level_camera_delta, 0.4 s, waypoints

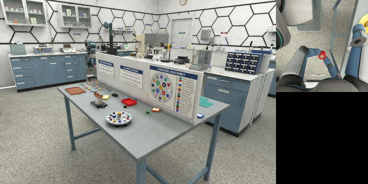R -595 388 2196, 0 100 0, -7 0 -100, 20, tips 0 -19 157, 117 0 144, 0 19 157, -117 0 144. Base. Camera 1407, 1 33 94, 100 -2 0

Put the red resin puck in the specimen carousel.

R499500500500500500485t500506497i499500500m500489494r500500500 B577500497
